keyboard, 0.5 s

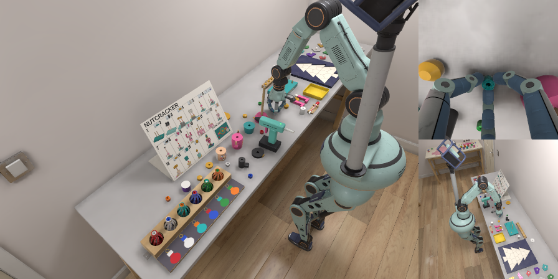R 313 954 1182, 0 100 0, -95 0 -31, 18, tips 0 -16 146, 15 9 147, -15 8 147. Base. Camera 970, -4 70 71, 100 6 0

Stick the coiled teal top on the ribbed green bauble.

> r72 x15
